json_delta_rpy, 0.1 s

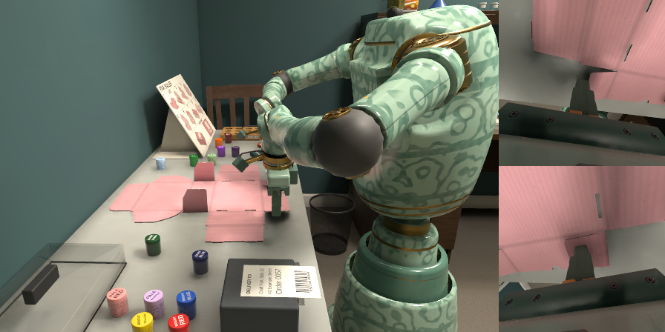R 386 -71 800, -1 19 -98, 4 -98 -19, 0. L 373 169 818, 0 -13 -99, 4 -99 13, 0. Base. Camera 397 953 1207, 5 -94 -33, -100 -4 -1

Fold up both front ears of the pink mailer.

{"left": {"position": {"x": 0.1, "y": -5.6, "z": 6.4}, "rotation": {"roll": -3.5, "pitch": -0.2, "yaw": 0.1}}}
